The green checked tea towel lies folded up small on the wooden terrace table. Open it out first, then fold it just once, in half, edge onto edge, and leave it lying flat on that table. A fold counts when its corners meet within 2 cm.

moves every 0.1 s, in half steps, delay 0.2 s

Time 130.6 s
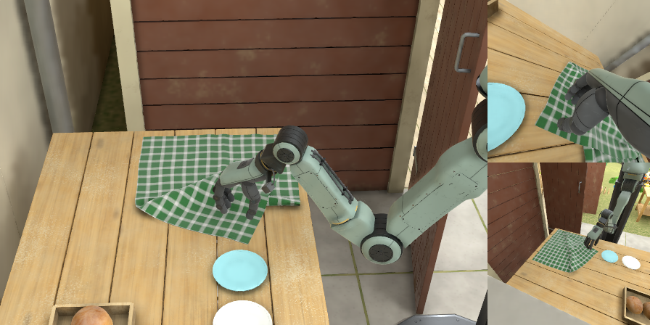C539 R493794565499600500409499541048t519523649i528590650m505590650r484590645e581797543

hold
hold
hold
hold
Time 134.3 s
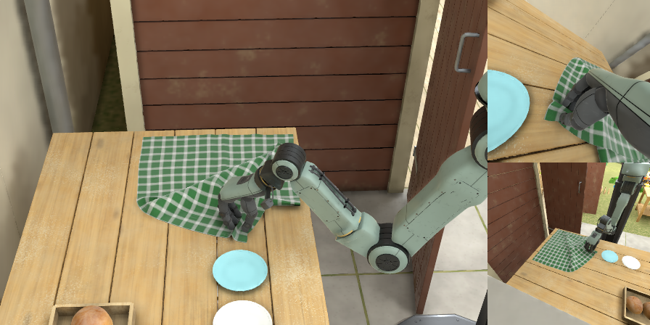C539 R492805565500600500409500542015t519535649i527569651m505569650r484570645e585804542

Rt500507499i500492498m500494499r500495500
Rt501508499m500494499r500495500
Rt501506499m500499499r500495500
Rt501510497i500494498m501498499
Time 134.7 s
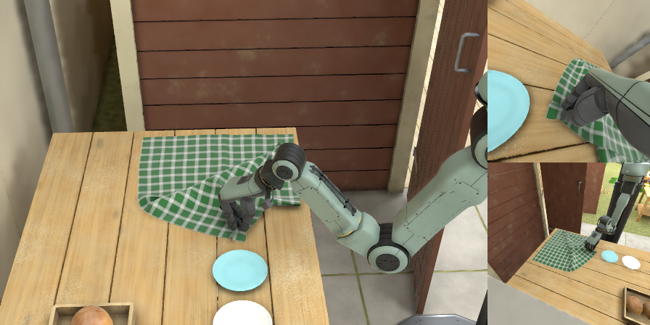C539 R492805565499600500409499542002t519541649i527561650m505562650r484563646e585804542

Rt501512496i500492497m501497498
hold
hold
Rm500497499
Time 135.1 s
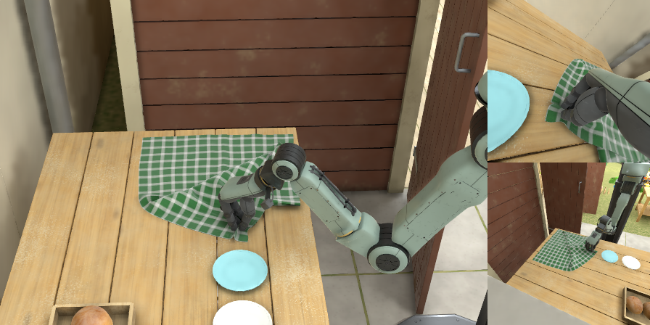C539 R492805565499600500409499542000t519543649i528560650m505562650r484559646e586804542

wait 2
R490478525501502504500
R481454550502506509500
R476442563504506510500
R473446563504506510500
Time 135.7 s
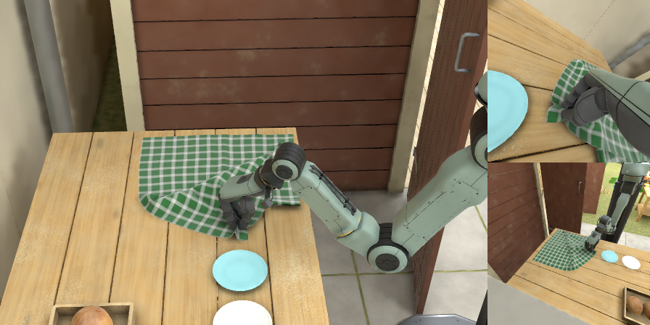C539 R491802569497600501410497543000t518544649i528560650m505561650r484559645e583802544

R468454565504510513500
R465464568504516516500
R462474571504518516500
R459480573505520514500
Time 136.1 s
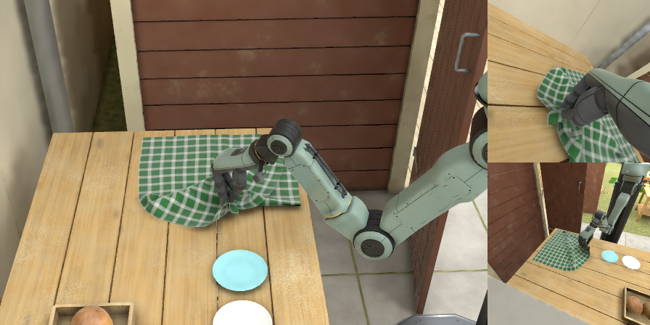C539 R485792581490599503413490548000t518544648i528560650m505560650r484559645e577799549

R459486573505520514500
R457486572504520516500
R456486570504522516500t502509498
R456488570504522516500
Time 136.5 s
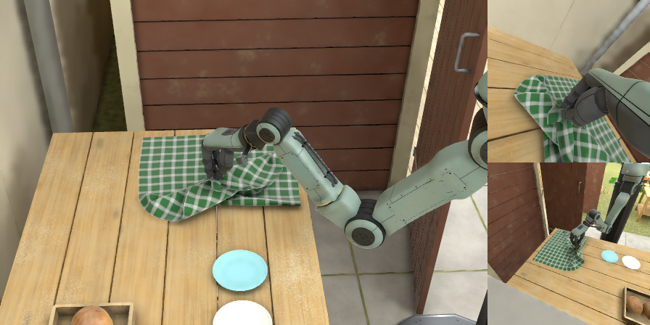C539 R474787599479597508424479561000t518544648i528560650m505560650r484559645e572793556

R453494570505520517500
R452498569505520517500
R450506567505520517500
R448514564505518517500
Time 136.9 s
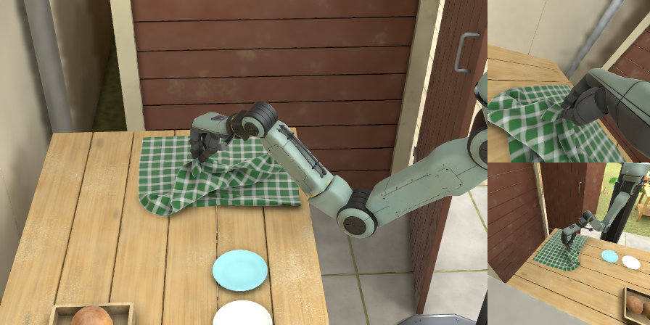C539 R464785615470594514437469571000t519544649i528560650m505560650r484559645e567789560

R445520561503514519500
R442526558503514519500
R442532556505514517500
R445534553505514517500
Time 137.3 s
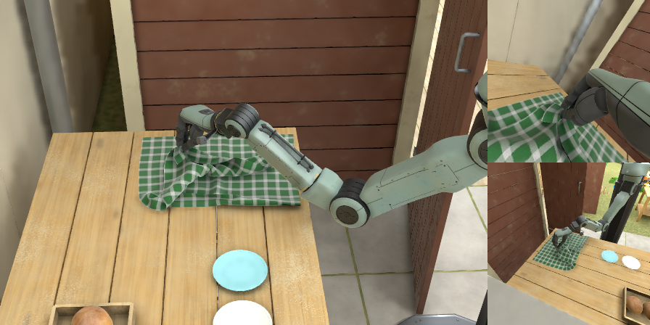C539 R453787628462591519449462577000t519544649i528560650m505560650r484559645e564785563

R450532549504512516500
R453528543504510516500
R460524537502510514500
R469518526502508511500
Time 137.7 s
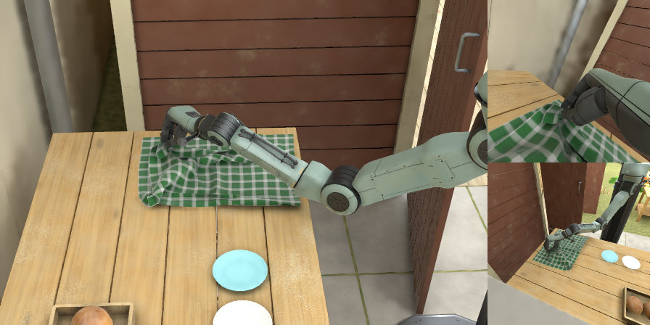C539 R441794640454585525461455581000t519544649i528560650m505560650r484559645e558777567

R475514520502506509500
R478514517503506506500
R478512520503506506500
R481512518500504506500
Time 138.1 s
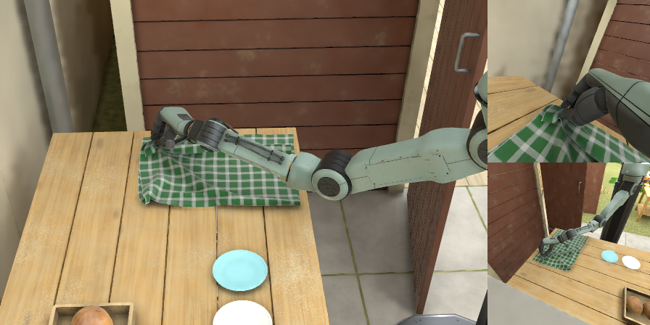C539 R433798648449581530471451582000t519544649i528560650m505560650r484559645e551765570

R490506509
hold
hold
hold
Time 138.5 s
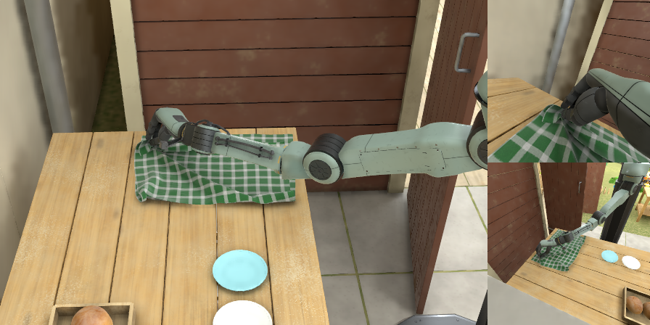C539 R430800651447579531474450583000t519544649i528560650m505560650r484559645e547758572

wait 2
R500500500i499494498m500499499
Rt501501499i499502500m500506500r500508501
Rt501489500i499515502m500516501r500520502
Rt501481500i500523500m500521500r500523501
Ri500520500m500515499r501514499
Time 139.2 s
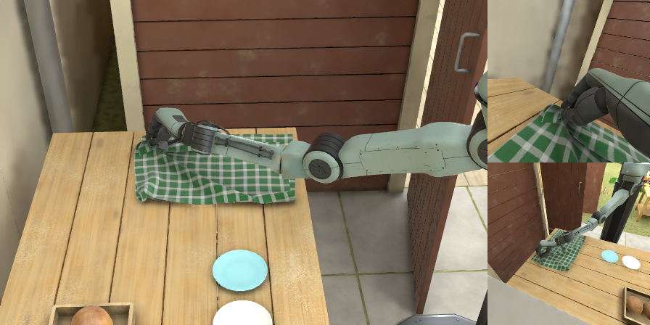C539 R430800651447579531474450583000t518544648i527562650m505564649r483564646e547758572

Rt500490500i500514499m500512500r500509498
Rr500507499
hold
hold
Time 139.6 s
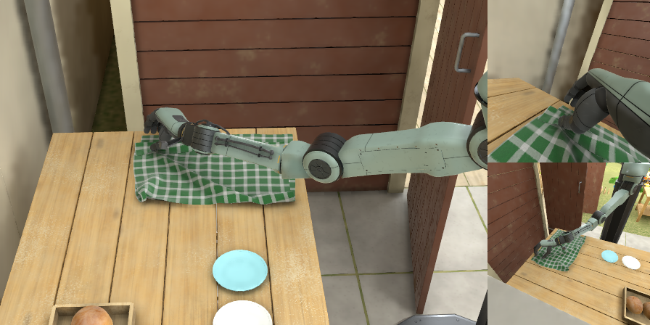C539 R430800651447579531474450583038t519526649i527584651m505583649r484582646e547758572

hold
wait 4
R503496500
R511486503502498496500
R522476507499494490500
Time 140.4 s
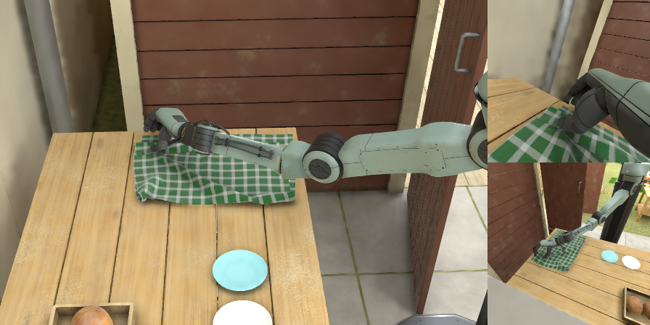C539 R430800651447579531474450583043t519525649i527587650m505587650r484588645e547758572

R527472505499494487500
R527470505500494489500
R537472507501490486500
R552474509499486482500
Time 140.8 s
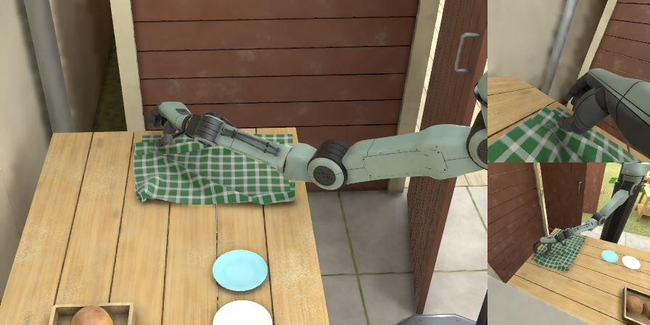C539 R434795652451582530469452582043t519525649i527587650m505587650r484588645e551764573

R562476508498482480500
R578488507501476480500
R587504506501470480500
R593510507499470479500
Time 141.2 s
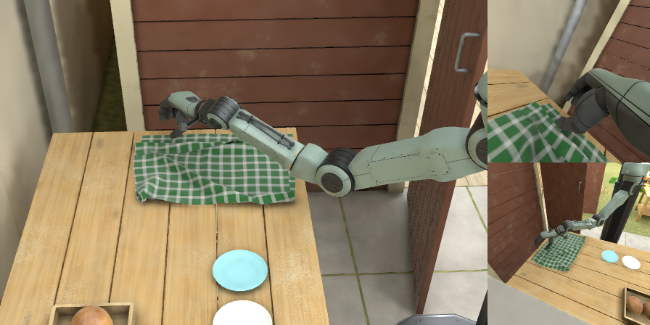C539 R445790653459588525455457578043t519525649i527587650m505587650r484588645e558771575

R593508507499470479500
R593510507501470477500
R593512507501470477500
R593510507499470479500
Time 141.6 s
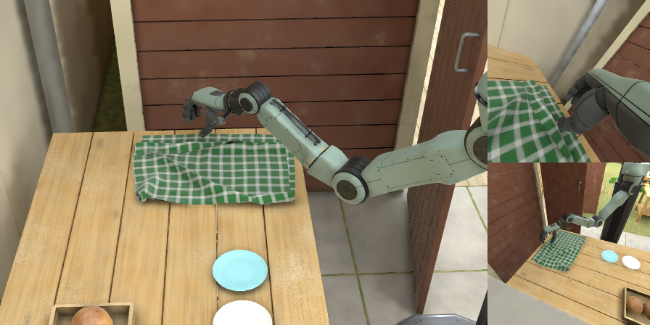C539 R465791654468593518433464565043t519525649i527587650m505587650r484588645e569781578

R593512507499470479500
R593510507499470479500
R593512507498470477500
R593512507498470477500
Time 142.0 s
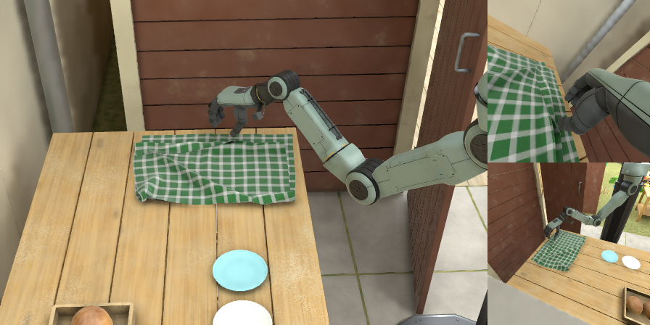C539 R486793655479597514415475547043t519525649i527587650m505587650r484588645e579785583

R593512507498472477500
R593510507498472477500
R580508505501474480500
R547506503499486487500
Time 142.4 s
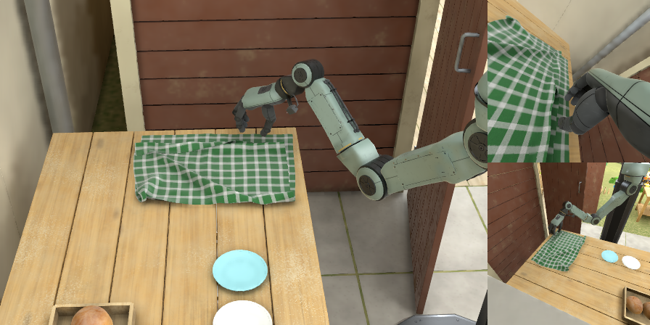C539 R506796656492599511404489526043t519525649i527587650m505587650r484588645e586786588

hold
hold
hold
hold
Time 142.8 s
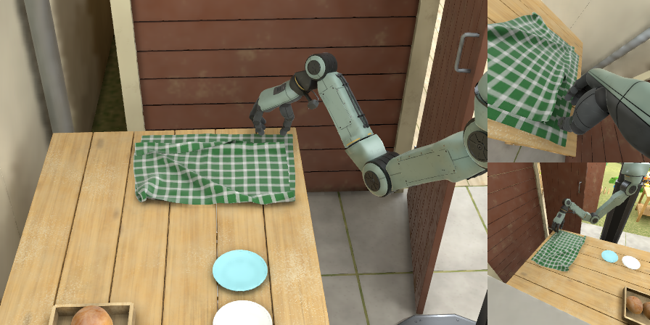C539 R518797656500599511401498514043t519525649i527587650m505587650r484588645e589786591

R499522499
R497544497
R500544497
R501530499
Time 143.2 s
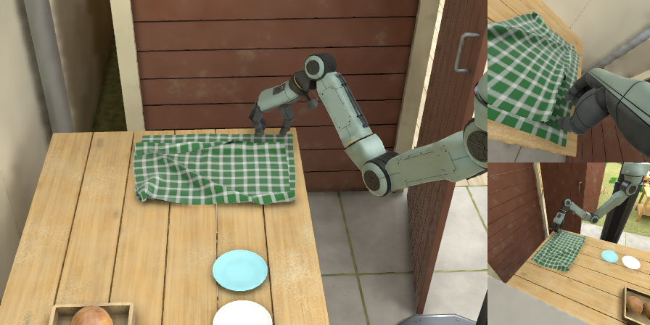C539 R518799656500599510401499514043t519525649i527587650m505587650r484588645e590786590

R500516500
hold
hold
R501502499
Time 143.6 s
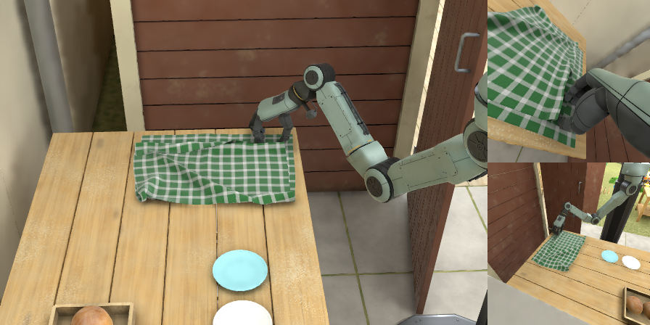C539 R517805656500599511401498514043t519525649i527587650m505587650r484588645e591788588

R500498497i500501500
R500498494
R499498490i500500499
R499500493
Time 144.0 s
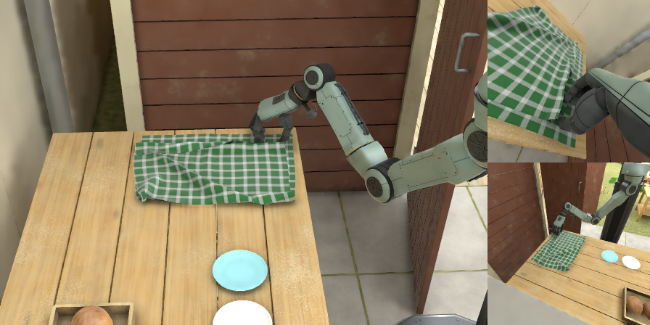C539 R518805656500599510401498514043t519525649i527587650m505587650r484588645e591789588

R500504497
Ri500500501
hold
hold
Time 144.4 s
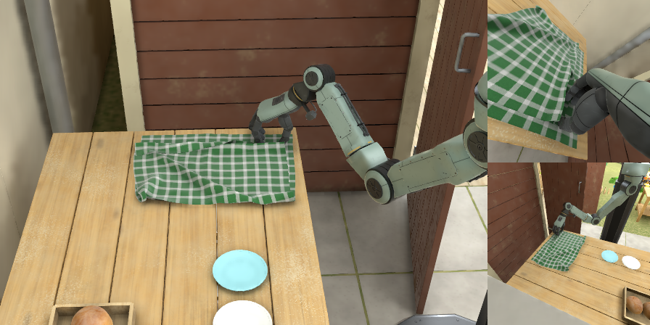C539 R517805655500599510401499514043t519525649i527587649m505587650r484588645e591789587

hold
R500502503t500502500i500497500m500498500r500498500
R500502506t500505500i500494500m500495500r500495500
Ri500494500m500495500r500495500
Rt500505500i500493500m500495500r500495500
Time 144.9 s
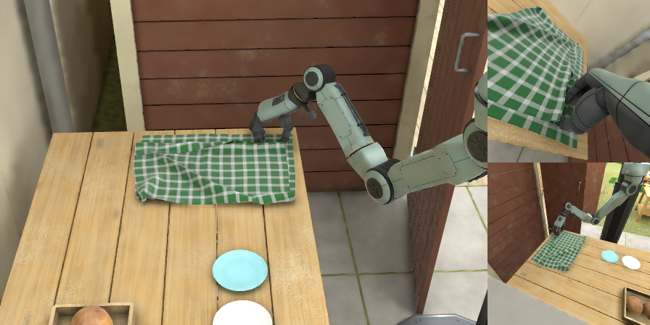C539 R517805655500599510401498514039t519527649i527585650m505585650r484586645e591789588

Rt500504500i500493499m500495500r500495500
Rt500504500i500492499m500495500r500495500
Rt500504500i500493500m500495500r500495500
Rt500505500i500495500m500495500r500495500
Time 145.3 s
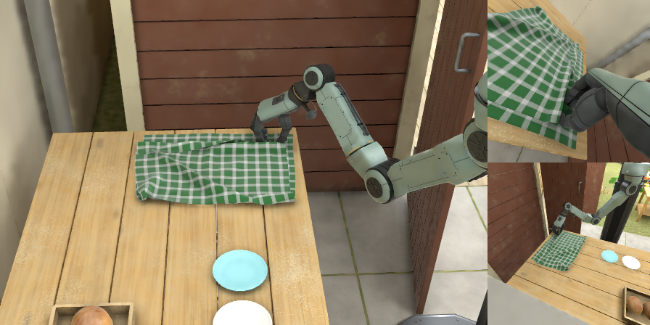C539 R517805655500599510401498514026t519532649i527577650m505578650r484579645e591789588

Rt500505500i500494500m500495500r500495500
Rt500505500i500493499m500495500r500495500
Rt500505500i500493500m500495500r500495500
Rt500505500i500493500m500495500r500495500
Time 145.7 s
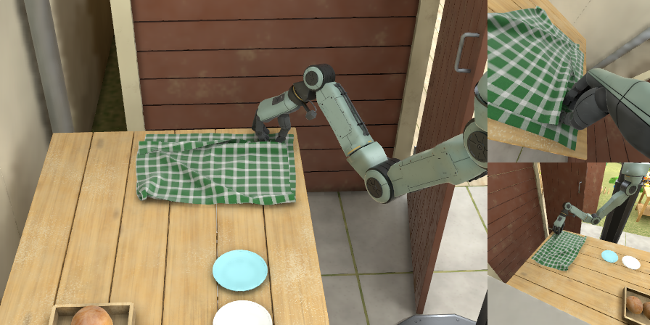C539 R517805655500599510401498514015t520538649i527571650m505572650r484573646e591789588

Rt500505500i500493500m500495500r500495500
Rt500505500i500491499m500494500r500495500
Rt500505500i500491498m500494500r500495500
Rt500506500m500494500r500495500
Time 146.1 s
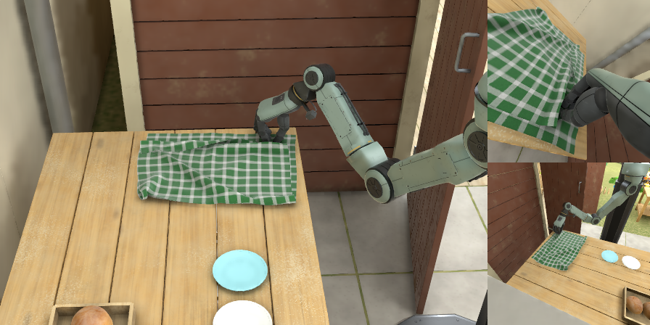C539 R517805655500599510401498514003t520543649i527565651m505565650r484566646e591789588

Rt500507500i500496499m500495500r500494500
Rt500505498i500495498m500499499
Rt501510497i499492497m500498499
Rt502513496i499490497m500497499
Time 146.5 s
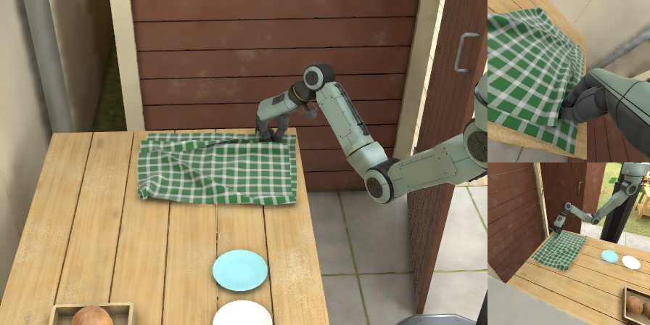C539 R518805655500599510401498514000t519545650i528563651m505559650r484560646e591789588

hold
hold
hold
R501492510
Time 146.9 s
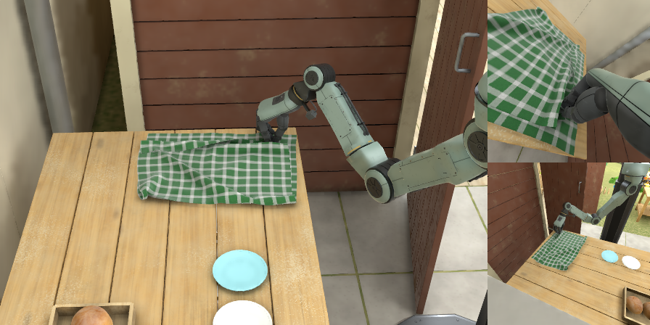C539 R518805655500599510401498514000t519547649i528563651m505558650r484559646e591789588

R502482520
R503476524
R503476521t501510497
R501484513
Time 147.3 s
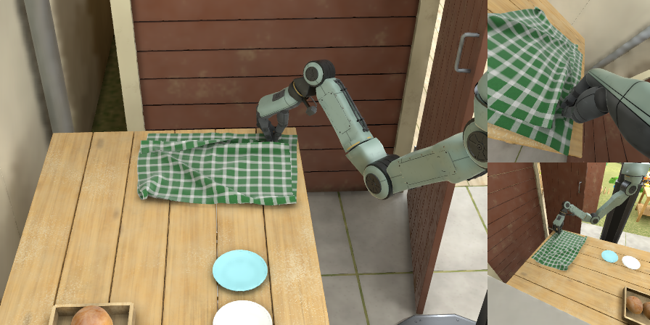C539 R518802658500599510401499514000t519548649i528562651m505558650r484559646e591787590

hold
hold
hold
hold
hold
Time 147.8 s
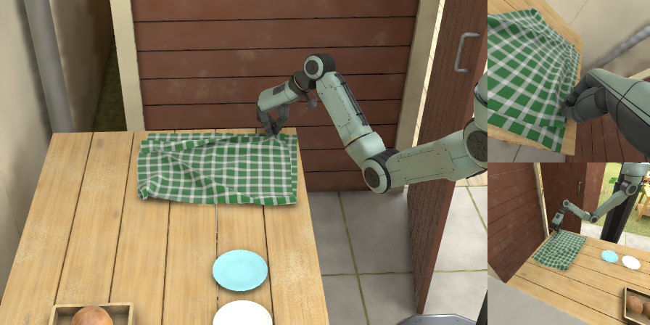C539 R518800660500599510401499514000t519548649i528562651m505558650r484559646e590784592

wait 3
R510496507
R519492515
R523490519
R520490519
R514494512
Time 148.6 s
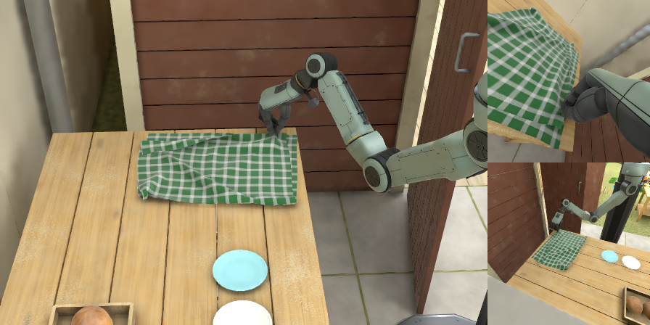C539 R520799662500599510401499514000t519548649i528562651m505558650r484559646e591784593

hold
hold
hold
hold
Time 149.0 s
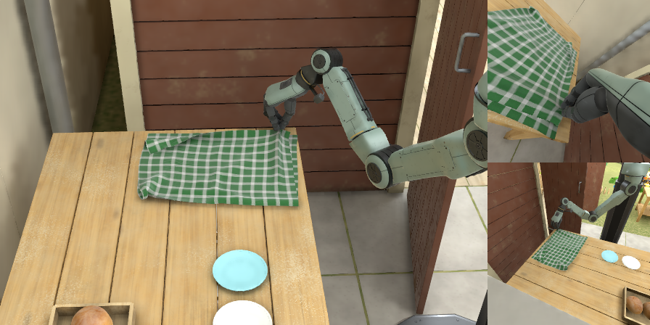C539 R523798665500599510401499514000t519548649i528562651m505558650r484559646e592783595

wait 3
R500508500
R501516501
R503520503
R504518502
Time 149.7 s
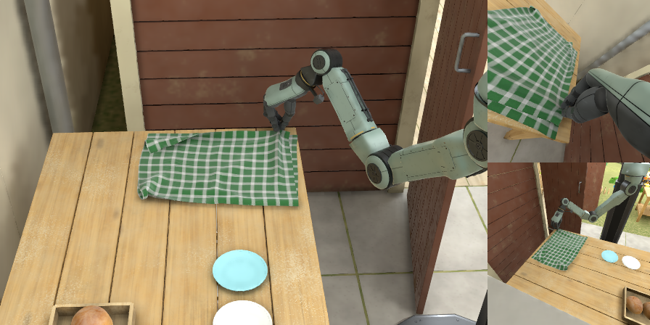C539 R523799665500599510401499514000t519548649i528562651m505558650r484559646e592783595

R503518500
R503518500
hold
R501504501
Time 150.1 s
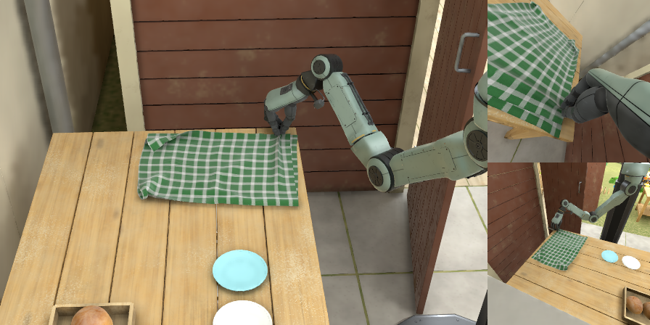C539 R524803665500599510401499514000t519548649i528562651m505558650r484559646e593785594

hold
R500502500
hold
hold
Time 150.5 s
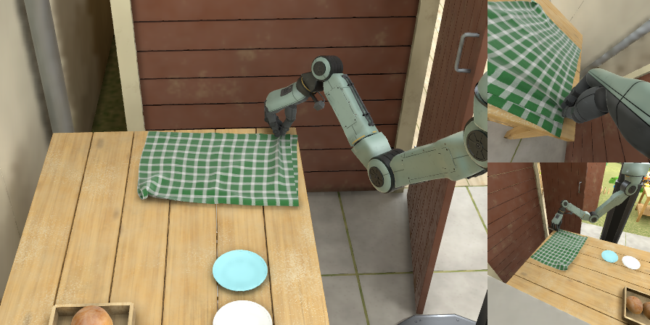C539 R524804665500599510401499514000t519548649i528562651m505558650r484559646e593785594

hold
Rt501506498i500496499m500503500r500503500
Rt501495499i500507500m500512501r500508500
Rt501486500i500516501m499520500r500522502
Rt501485500i499518500m500517501r500518501
Ri499514499m500511500r500511499
Ri500505499r500503498
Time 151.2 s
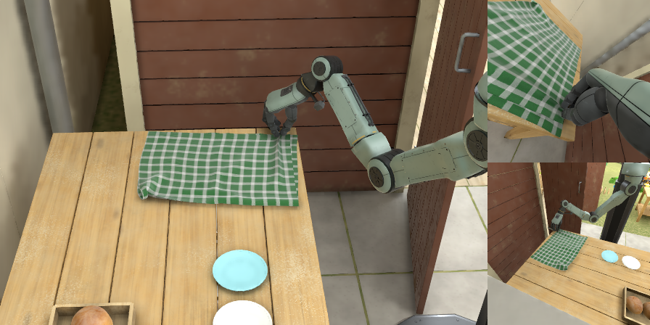C539 R524804665500599510401499514014t519539649i528572651m505573650r484574647e593785593

hold
Rr500501500
hold
hold
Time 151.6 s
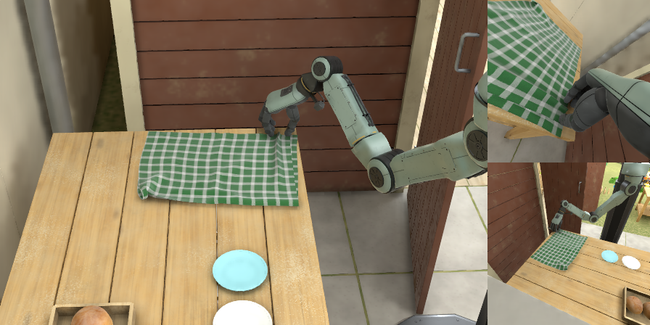C539 R524804665500599510401499514029t519532649i527580650m505580650r484581645e593785593

R503500500497500500500
R506500500493500501500t500501500
R507502502493500501500
R508502503492500500500
hold
R501500501497500500500
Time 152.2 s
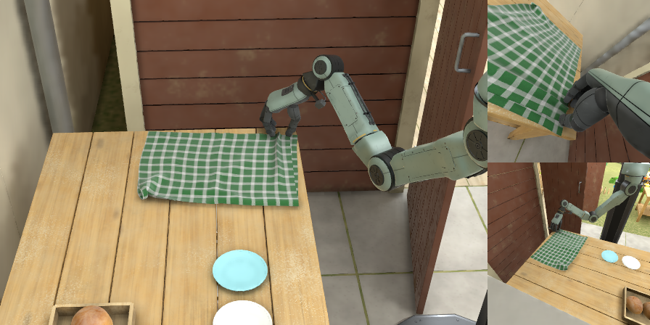C539 R525804665500600507401499514029t519532649i527580650m505580650r484581645e594785595

hold
hold
R494500497
R489500497
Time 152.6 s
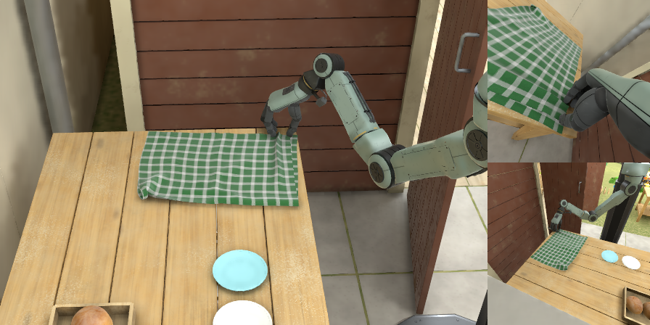C539 R525805665500600503401499514029t519532649i527580650m505580650r484581645e594784596

R492502497
R497504500
R500504500
hold
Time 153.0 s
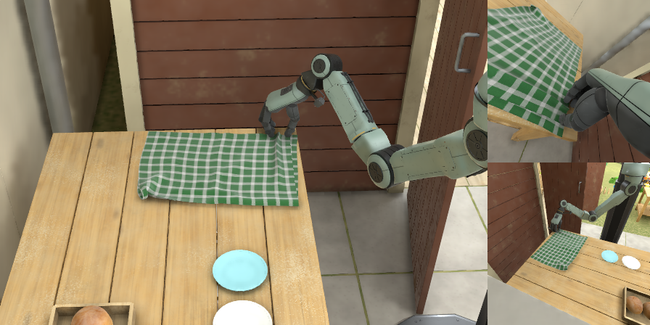C539 R524805665500600504401499514029t519532649i527580650m505580650r484581645e593783596

hold
R504502499t500497500i500503500m500503500r500503500
R507502499t500492500i500508500m500506500r500506500
R508502500t500488500i500512500m500509500r500509500
R507502499t501487499i499513499m500508499r500508500
